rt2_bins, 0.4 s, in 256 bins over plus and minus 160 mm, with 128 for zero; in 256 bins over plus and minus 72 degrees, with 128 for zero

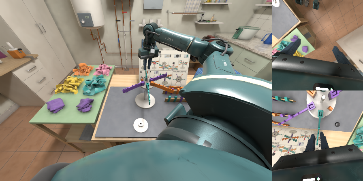R 442 -466 237, 1 0 -100, 40 91 1, 18. L 387 228 506, 0 0 -100, 0 100 0, 110. Base. Head -42 44. Camera 90 -55 544, 54 -48 -69, -67 -74 0

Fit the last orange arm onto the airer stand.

0 78 60 98 128 128 72 214 128 128 128 128 128 128 0 128 128 128 128 128
